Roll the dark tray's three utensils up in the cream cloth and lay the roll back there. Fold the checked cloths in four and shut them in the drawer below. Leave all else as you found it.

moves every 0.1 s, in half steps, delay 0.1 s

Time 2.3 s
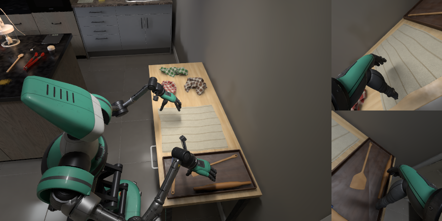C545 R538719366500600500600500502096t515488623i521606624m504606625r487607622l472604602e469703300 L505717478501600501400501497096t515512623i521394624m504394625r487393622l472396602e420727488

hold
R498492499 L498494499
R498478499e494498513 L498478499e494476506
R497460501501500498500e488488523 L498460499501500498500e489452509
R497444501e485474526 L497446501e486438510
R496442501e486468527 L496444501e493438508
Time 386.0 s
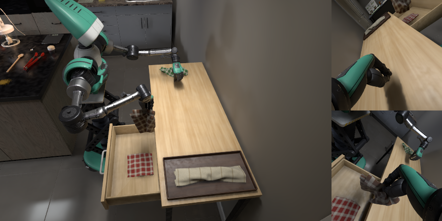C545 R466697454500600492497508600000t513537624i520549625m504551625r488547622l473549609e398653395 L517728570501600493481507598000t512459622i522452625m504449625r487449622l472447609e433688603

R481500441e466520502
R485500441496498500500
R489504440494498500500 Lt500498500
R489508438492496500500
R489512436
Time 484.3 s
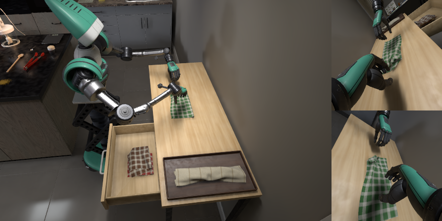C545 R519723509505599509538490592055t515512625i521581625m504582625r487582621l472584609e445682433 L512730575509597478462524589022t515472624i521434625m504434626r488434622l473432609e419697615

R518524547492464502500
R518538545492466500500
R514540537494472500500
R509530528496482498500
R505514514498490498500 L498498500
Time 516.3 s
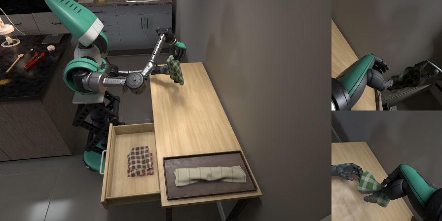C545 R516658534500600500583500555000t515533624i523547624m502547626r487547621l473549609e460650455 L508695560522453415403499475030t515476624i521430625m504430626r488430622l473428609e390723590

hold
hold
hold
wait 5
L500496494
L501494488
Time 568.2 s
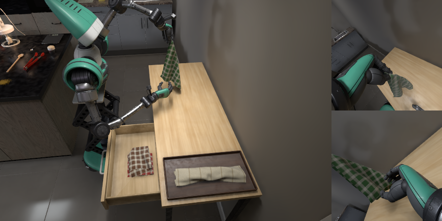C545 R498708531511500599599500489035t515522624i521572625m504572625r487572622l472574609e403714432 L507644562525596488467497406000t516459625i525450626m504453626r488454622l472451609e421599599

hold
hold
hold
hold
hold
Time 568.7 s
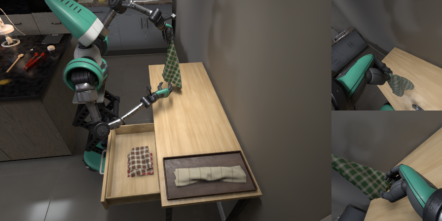C545 R498708531511500599599500489035t515522624i521572625m504572625r487572622l472574609e403714432 L507644562525596488467497406000t516459625i525450626m504453626r488454622l472451609e421599599

hold
hold
hold
hold
hold
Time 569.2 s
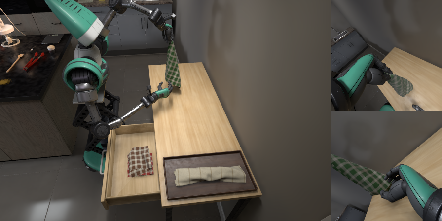C545 R498708531511500599599500489035t515522624i521572625m504572625r487572622l472574609e403714432 L507644562525596488467497406000t516459625i525450626m504453626r488454622l472451609e421599599

hold
hold
hold
hold
hold
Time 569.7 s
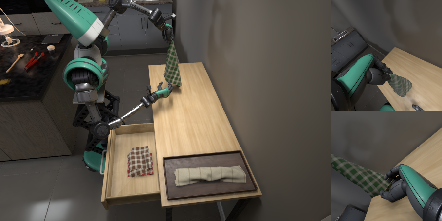C545 R498708531511500599599500489035t515522624i521572625m504572625r487572622l472574609e403714432 L507644562525596488467497406000t516459625i525450626m504453626r488454622l472451609e421599599

hold
hold
hold
hold
hold
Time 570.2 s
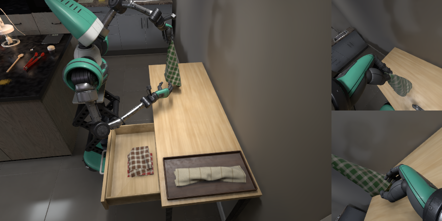C545 R498708531511500599599500489035t515522624i521572625m504572625r487572622l472574609e403714432 L507644562525596488467497406000t516459625i525450626m504453626r488454622l472451609e421599599

hold
hold
hold
hold
hold
hold
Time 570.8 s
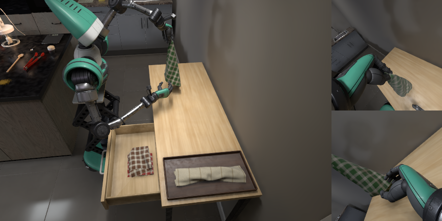C545 R498708531511500599599500489035t515522624i521572625m504572625r487572622l472574609e403714432 L507644562525596488467497406000t516459625i525450626m504453626r488454622l472451609e421599599

hold
hold
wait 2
L500498500502500504500
L498498500504502508500
L498496500509506514500
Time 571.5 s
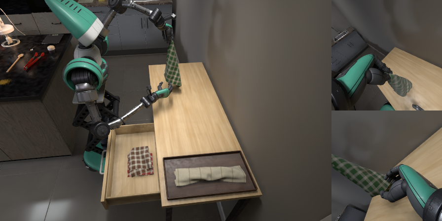C545 R498708531511500599599500489035t515522624i521572625m504572625r487572622l472574609e403714432 L507644562525596488467497406000t516459625i525450626m504453626r488454622l472451609e421599598

L498496498511508517500
L498496498511508519500
L498496498511506519500
L498496500511506519500
L498496500511508519500
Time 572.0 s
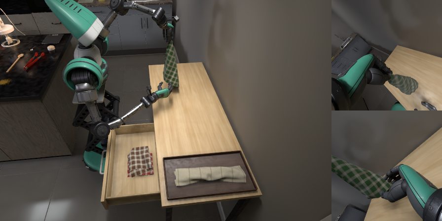C545 R498708531511500599599500489035t515522624i521572625m504572625r487572622l472574609e403714432 L506643563511599495462499408000t516458624i525450626m504452626r488454622l472451609e424600593

L498496500511508519500t502473488
L498496498511508519500
L498496498511506517500
L498496498511508517500
L496496500511508519500
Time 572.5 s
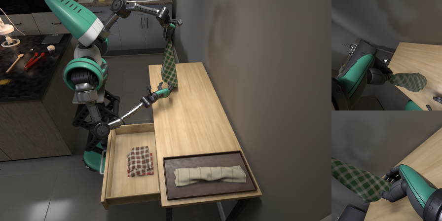C545 R498708531511501599599500489035t515522624i521572625m504572625r487572622l472574609e403714432 L505642563492600505456501410000t516458625i525450626m504452626r488454622l472451609e428602587

L496496500511508519500
L498496498511506519500
L498498498511506519500
L498498498511508517500
L498496498511508517500
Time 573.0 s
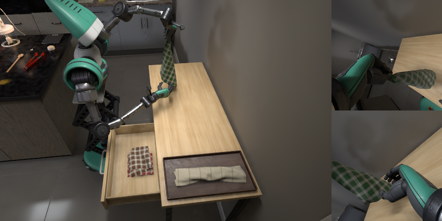C545 R498708531511501599599500489035t515522624i521572625m504572625r487572622l472574609e403714432 L503642563475596515450501414000t516458625i525450626m504452626r488454622l472451609e431606579

L498496498511508519500
L496498500511506519500
L496500500511506519500e504510464
L496498498511508519500e498506456
L496496498511508519500e498508454
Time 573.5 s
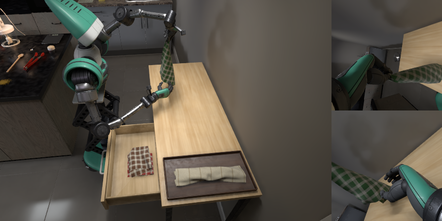C545 R498708531511501599599500489035t515522624i521572625m504572625r487572622l472574609e403714432 L502641563461588526444499417000t516458624i525450626m504452626r488454622l472451609e434609572

L496496498511508517500e500510458
L498498500509506514500
R500500500 L500498500507504510500e499510476
hold
hold
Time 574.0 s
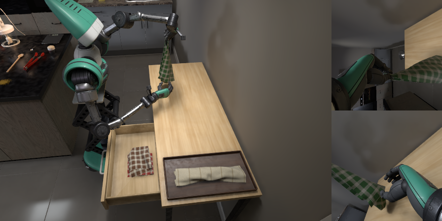C545 R498708531511500599599500489035t515522624i521572625m504572625r487572622l472574609e403714432 L501640563450579535440498420000t516458624i525450626m504452626r488454622l472451609e434612562

hold
hold
hold
hold
hold
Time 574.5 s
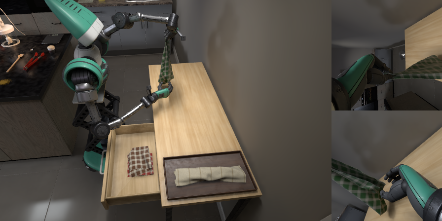C545 R498708531511500599599500489035t515522624i521572625m504572625r487572622l472574609e404714432 L501640563450579536439498420000t516458624i525450626m504452626r488454622l472451609e434612562

hold
hold
hold
hold
hold
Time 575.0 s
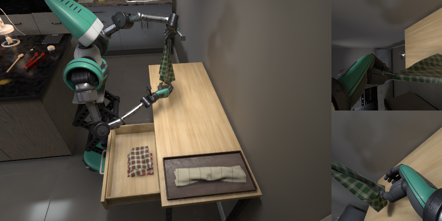C545 R498708531511500599599500489035t515522624i521572625m504572625r487572622l472574609e404714432 L501640563450579536439498420000t516458624i525450626m504452626r488454622l472451609e434612562

hold
hold
hold
hold
hold
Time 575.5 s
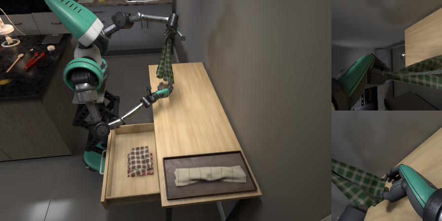C545 R498708531511500599599500489035t515522624i521572625m504572625r487572622l472574609e404714432 L501640563450579536439498420000t516458624i525450626m504452626r488454622l472451609e434612562

hold
hold
hold
hold
hold
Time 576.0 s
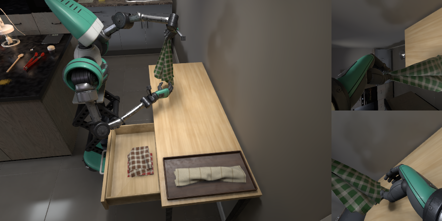C545 R498708531511500599599500489035t515522624i521572625m504572625r487572622l472574609e404714432 L501640563450579536439498420000t516458624i525450626m504452626r488454622l472451609e434612562

hold
hold
hold
hold
hold
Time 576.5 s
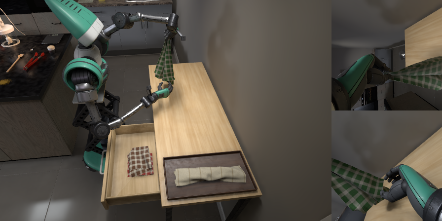C545 R498708531511500599599500489035t515522624i521572625m504572625r487572622l472574609e404714432 L501640563450579536439498420000t516458624i525450626m504452626r488454622l472451609e434612562

hold
hold
hold
hold
hold
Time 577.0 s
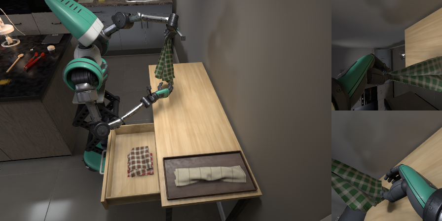C545 R498708531511500599599500489035t515522624i521572625m504572625r487572622l472574609e404714432 L501640563450579536439498420000t516458624i525450626m504452626r488454622l472451609e434612562

hold
hold
hold
hold
hold
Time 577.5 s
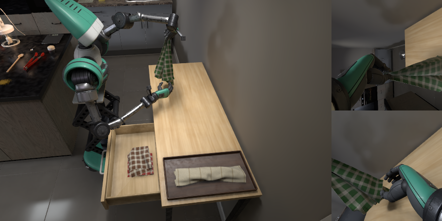C545 R498708531511500599599500489035t515522624i521572625m504572625r487572622l472574609e404714432 L501640563450579536439498420000t516458624i525450626m504452626r488454622l472451609e434612562

hold
hold
hold
hold
hold
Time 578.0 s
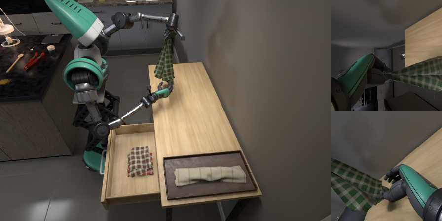C545 R498708531511500599599500489035t515522624i521572625m504572625r487572622l472574609e404714432 L501640563450579536439498420000t516458624i525450626m504452626r488454622l472451609e434612562

hold
hold
hold
hold
hold
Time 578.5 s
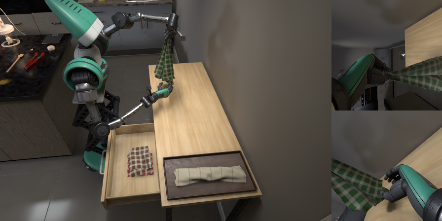C545 R498708531511500599599500489035t515522624i521572625m504572625r487572622l472574609e404714432 L501640563450579536439498420000t516458624i525450626m504452626r488454622l472451609e434612562

hold
hold
hold
hold
hold
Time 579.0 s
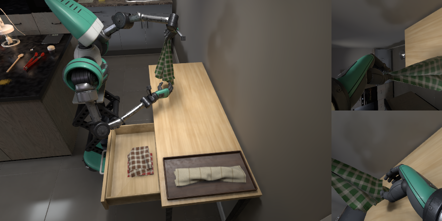C545 R498708531511500599599500489035t515522624i521572625m504572625r487572622l472574609e404714432 L501640563450579536439498420000t516458624i525450626m504452626r488454622l472451609e434612562

hold
hold
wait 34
L498500500500506502500
L498500500500514502500
L498498498500522500500e485470529
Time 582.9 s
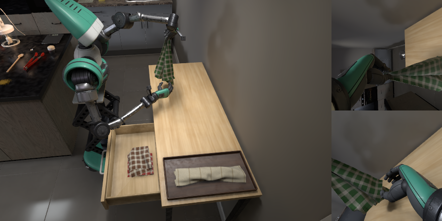C545 R498708531511500599599500489035t515522624i521572625m504572625r487572622l472574609e404714432 L501640563450579537438498421000t516458624i525450626m504452626r488454622l472451609e434611562

L498498498500528500500
L498498498500530500500e486472543
L498498498502530500500e488480547
L498498498500530498500
L500498498500530500500
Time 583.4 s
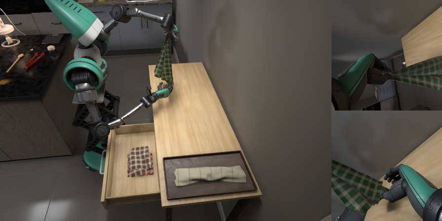C545 R498708531511500599599500489035t515522624i521572625m504572625r487572622l472574609e404714432 L501640563460578548422498438000t516458624i525450626m504452626r488454622l472451609e430604571

L498498498500530500500
L498498498502530500500
L498500498502530500500
L498500500500530500500e490492543
L498500500500530500500e495500550
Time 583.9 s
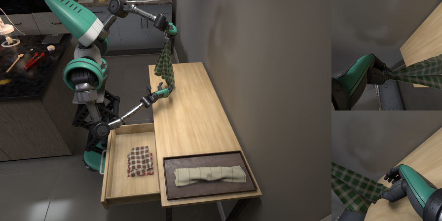C545 R498708531511500599599500489035t515522624i521572625m504572625r487572622l472574609e404714432 L502640563475578558408499461000t516458624i525450626m504452626r488454622l472451609e425599580

L498498500500530500500
L498500500502530500500
L496498500502530500500e492500544
L496498500500530500500e497510550
L498498500500530500500
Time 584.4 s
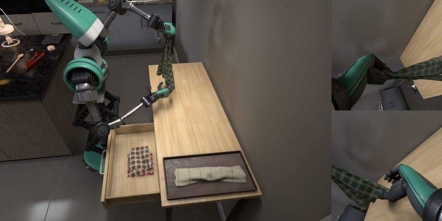C545 R498708531511500599599500489035t515522624i521572625m504572625r487572622l472574609e404714432 L502640563492577563401500488000t515458624i525450626m504452626r488454622l472451609e423598591

L500502502500530500500
L498498500500532500500
L496500500500530500500
L496498500500530500500
L498498500500530500500
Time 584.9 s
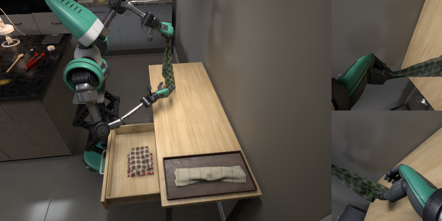C545 R498708531511500599599500489035t515522624i521572625m504572625r487572622l472574609e403715432 L502639563510577563401500515000t515458624i525450625m504451626r488454622l472451609e420600602

L498498502500530498500
L498500502500530498500m501509495
L498500502500532500500e482510539
L498500502500532500500
L498498502500530498500
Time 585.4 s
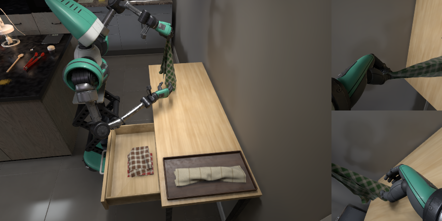C545 R498708531511501599599500489035t515522624i521572625m504572625r487572622l472574609e403715432 L502639563528576559409501541000t515458624i525451625m504451626r488454622l472451609e416603613

L498498502500530498500
L498498502500530500500
L498500502500530500500
L498500502500530500500
L498500502498530500500
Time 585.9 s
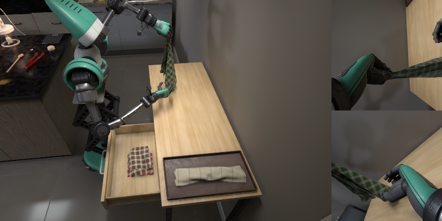C545 R498708531511501599599500489035t515522624i521572625m504572625r487572622l472574609e403715432 L502639563543575549423502564000t515458624i524451625m505451626r488454622l472451609e412608622

L498498502498530500500e486520531
L500500502500532498500
L500498502500530498500
L500500502500524500500
L500500502500516500500
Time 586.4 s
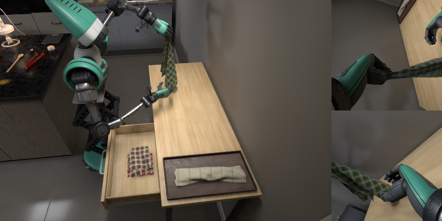C545 R498708531511500599599500489035t515522624i521572625m504572625r487572622l472574609e404714432 L503639563556575536444503583000t515458624i524451625m505451626r488454622l472451609e409614629

L500500500500510500500
hold
hold
hold
hold
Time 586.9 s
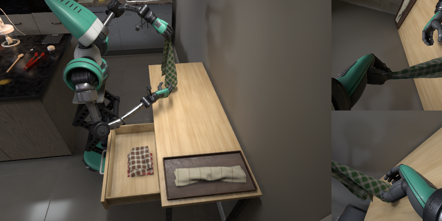C545 R498708531511500599599500489035t515522624i521572625m504572625r487572622l472574609e404714432 L503639563559575531451503587000t515458624i524451625m505451626r488454622l472451609e409616631

hold
hold
hold
hold
hold
